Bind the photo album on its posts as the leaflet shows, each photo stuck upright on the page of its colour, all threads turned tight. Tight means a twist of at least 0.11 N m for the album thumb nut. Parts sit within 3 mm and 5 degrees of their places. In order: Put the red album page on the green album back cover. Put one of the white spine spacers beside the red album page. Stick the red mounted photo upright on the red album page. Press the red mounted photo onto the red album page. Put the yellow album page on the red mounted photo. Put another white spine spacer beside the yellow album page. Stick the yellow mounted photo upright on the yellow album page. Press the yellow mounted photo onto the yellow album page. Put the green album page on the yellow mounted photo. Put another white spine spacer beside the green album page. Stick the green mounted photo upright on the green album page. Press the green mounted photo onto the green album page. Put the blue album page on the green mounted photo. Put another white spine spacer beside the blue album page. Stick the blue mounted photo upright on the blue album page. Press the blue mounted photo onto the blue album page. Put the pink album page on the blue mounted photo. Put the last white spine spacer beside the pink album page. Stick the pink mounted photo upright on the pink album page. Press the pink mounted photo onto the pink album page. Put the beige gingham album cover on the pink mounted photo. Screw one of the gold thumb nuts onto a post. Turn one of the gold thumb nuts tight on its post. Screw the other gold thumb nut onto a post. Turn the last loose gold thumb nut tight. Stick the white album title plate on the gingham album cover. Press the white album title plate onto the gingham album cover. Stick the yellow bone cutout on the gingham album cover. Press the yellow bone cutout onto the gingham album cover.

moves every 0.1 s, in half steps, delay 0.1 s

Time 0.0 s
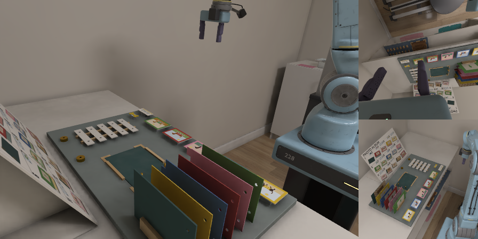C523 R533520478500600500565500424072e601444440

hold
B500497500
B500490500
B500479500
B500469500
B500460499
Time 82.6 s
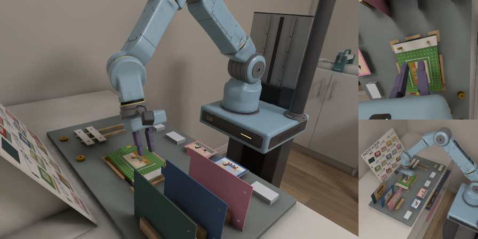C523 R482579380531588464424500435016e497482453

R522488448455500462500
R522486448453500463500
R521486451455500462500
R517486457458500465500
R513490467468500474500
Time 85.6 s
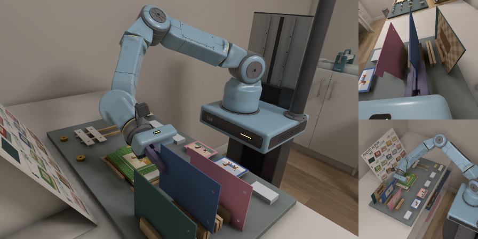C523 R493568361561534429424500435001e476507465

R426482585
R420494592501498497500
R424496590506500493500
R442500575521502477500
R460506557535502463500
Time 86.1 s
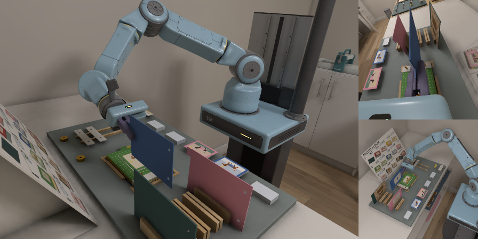C523 R473566384563534431424511436001e474504480

R476512537541502458500e499510486
R489512526542504455500
R496512521544504454500
R495512519544504454500
R493512520542504455500
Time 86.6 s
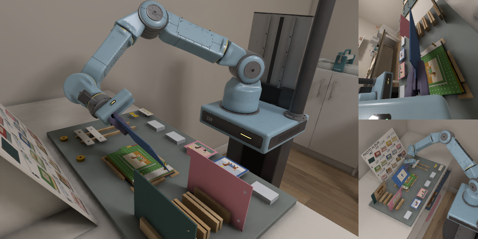C523 R469569392576531442438564454001e474507474

R493512520542504455500
R495510519542502455500
R495510519542502455500
R492510518542504455500e493532488
R492510518541504458500e491532495
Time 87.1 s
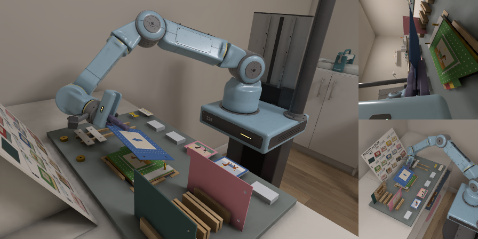C523 R467571398585518450473596490001e473515469

R495518515533502465500
R497526510523502476500
R498532505513502489500
R499530503
R500520500500500500500
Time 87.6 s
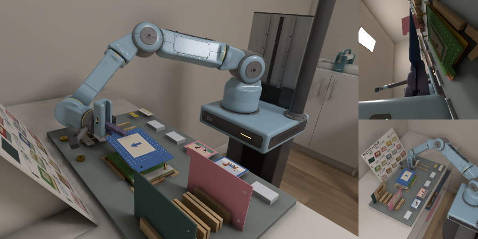C523 R466578401587511452492599509001e471522468

R500506500
hold
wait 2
R500504500
R503508501
R503510501
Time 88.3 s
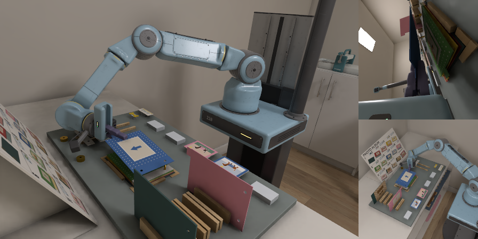C523 R466580401587511452492599509001e471523467

R500510500503500503500
R499508498509500507500
R501504497511500511500
R502502499507500508500
R502500499
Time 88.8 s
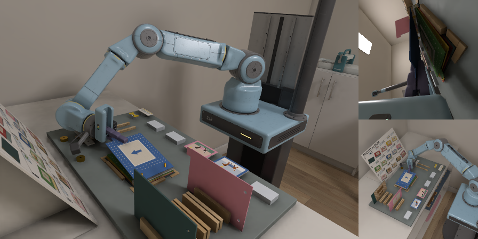C523 R467582400586519452486598515001e472521466

hold
hold
R500500500500500500524
hold
hold
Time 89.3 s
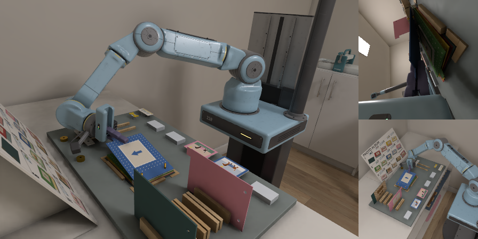C523 R467582400586520453486598515012e472520465

hold
hold
hold
R500500500501500502500
R496504501506498510500
R495510504513498521500
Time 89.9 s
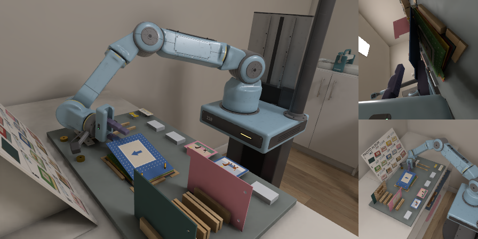C523 R467582400586521453485598516030e473519465

R492514507516498528500
R492516507520498533500
R492516507520496533500
R489514511520496533500
R485512517520498535500e525454486
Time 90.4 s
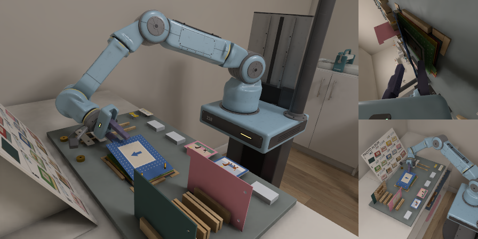C523 R465586402577551461458586530030e478508459

R482506520519498536500
R478502526518496534500
R474496527520496535500
R472476528522494539500
R473456530520488544500
